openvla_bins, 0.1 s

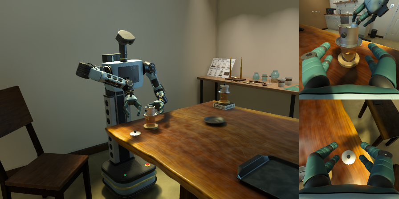R -105 93 1525, 21 86 -47, -96 11 -24, 52, tips 19 -34 131, 19 34 131, -19 34 131, -19 -34 131. L 31 77 1717, -34 35 -87, -94 -5 35, 88, tips 18 52 131, 19 -52 131, -19 -53 131, -19 52 131. Base. Camera 609, -5 -97 -25

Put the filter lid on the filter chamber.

124 134 131 124 108 121 118 128 128 128 128 128 128 128 128 128 128 128 128 128 128 128 128 128 128 201 128 128 128 128 128 128 128 128 128 128 128 128 128 128 128
